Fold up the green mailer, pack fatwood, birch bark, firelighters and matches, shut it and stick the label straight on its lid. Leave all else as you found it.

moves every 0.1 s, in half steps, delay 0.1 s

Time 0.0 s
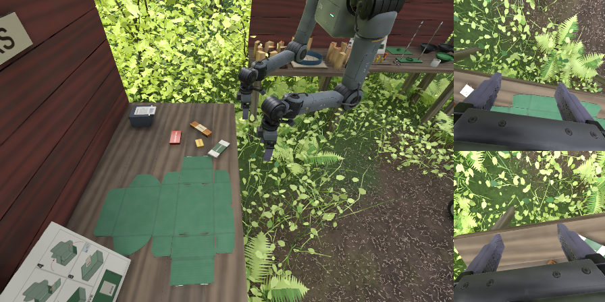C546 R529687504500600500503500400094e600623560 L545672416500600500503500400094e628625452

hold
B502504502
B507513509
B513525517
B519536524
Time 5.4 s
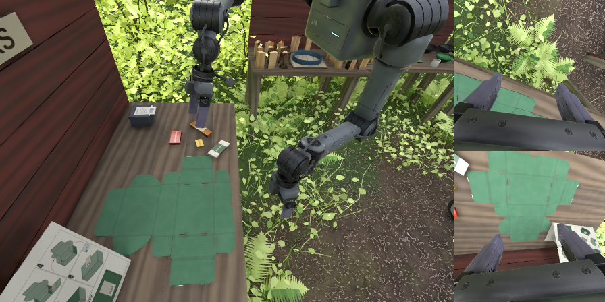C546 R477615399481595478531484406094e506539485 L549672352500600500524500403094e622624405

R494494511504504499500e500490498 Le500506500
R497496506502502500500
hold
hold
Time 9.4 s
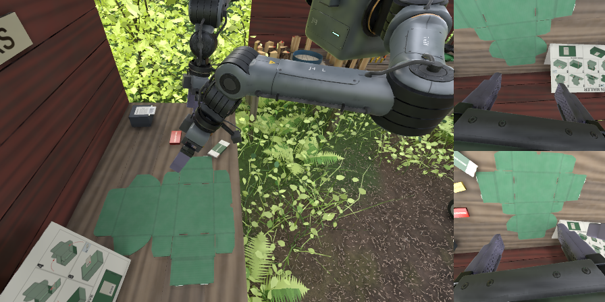C546 R475614401480596481527487405094e506538485 L475616353452588499485491402094e576544324

L546498465517476480500e518464491
Re500496500 L544496466517476482500e517468493
L541496470515478484500e515474494
L539496474512478486500e513476496
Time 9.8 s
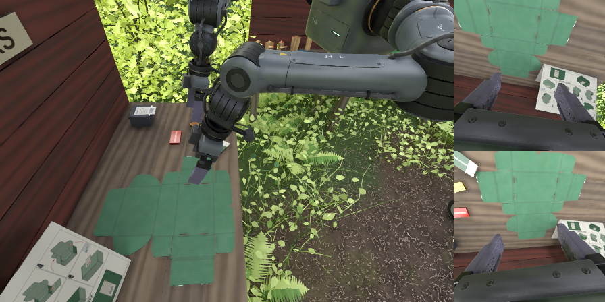C546 R475614401480596481527487405094e506537485 L485615345465593504503505400094e580537322

L532496479510482489500e511478498
L525496482509486491500e513486496
L520496487507488493500e506490499
L514498490505490495500e502490500
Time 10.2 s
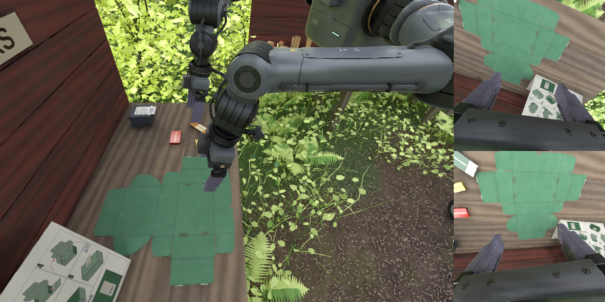C546 R475614401480596481527487405094e506538485 L491614340472596507517512402094e582534322

L509498495
L504500499500498498500
hold
hold
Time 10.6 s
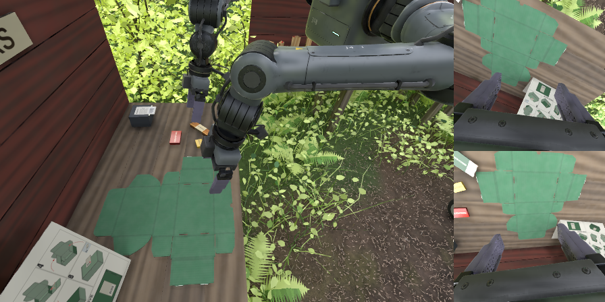C546 R475614401480596481527487405094e506537485 L493614339473596507521513403094e583533321

hold
hold
R500504500 L500504500
R500510500e500510500 L500510500e500512500
R500518500e500520500 L500518500e500520500
